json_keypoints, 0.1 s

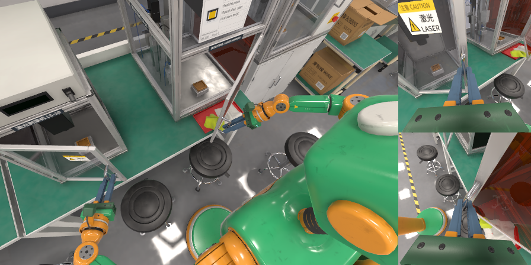R 388 -135 981, 31 59 -75, 89 -46 0, 10. L 432 326 988, 80 -46 -38, -49 -87 1, 10. Camera 176 216 1663, 33 -32 -89, -54 -84 10
{"right": {"points": [351.6, -205.6, 1070.5, 375.2, -128.4, 980.5, 401.7, -142.3, 980.5]}, "left": {"points": [335.4, 381.8, 1033.0, 424.5, 313.5, 988.1, 439.3, 339.5, 987.8]}}

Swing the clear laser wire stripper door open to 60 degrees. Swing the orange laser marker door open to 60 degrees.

{"right": {"points": [319.6, -240.8, 1071.1, 335.0, -162.6, 980.5, 360.2, -172.4, 980.4]}, "left": {"points": [312.7, 406.1, 1035.2, 400.1, 336.0, 990.3, 414.3, 359.0, 990.0]}}
